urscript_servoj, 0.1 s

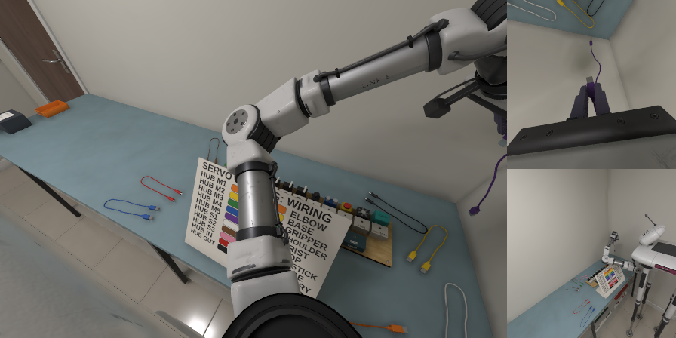R joints -37 100 53 108 -99 -78 -18, 699 -239 448, 35 -61 -71, 87 50 0, 13. Torso joints 670. Base. Camera 243 36 644, 63 31 -71, 44 -90 0
servoj([-0.6463, 1.7372, 0.9276, 1.8792, -1.7235, -1.3688, -0.3064])
rq_move(225)
set_torso([0.670])
set_base([0.000, 0.000, 0.0000])

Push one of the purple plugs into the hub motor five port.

rq_move(254)
set_base([0.000, 0.000, 0.0001])
